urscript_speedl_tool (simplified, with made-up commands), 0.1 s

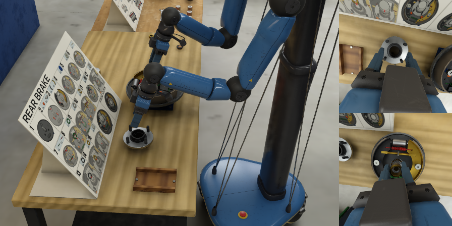R -78 990 1561, -34 94 -7, -19 0 98, 33. L -137 1044 1259, -34 94 3, 8 0 100, 62. Base. Camera 2038, -1 63 78, 100 1 0

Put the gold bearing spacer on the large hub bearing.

right: speedl(in_tool([-0.032, -0.001, 0.080, 0.00, 0.00, 0.00]), a=5)
right: rq_move(255)
left: speedl(in_tool([0.000, 0.000, 0.000, 0.00, 0.00, 0.00]), a=5)
left: rq_move(87)
set_base([0.000, 0.000, 0.00])
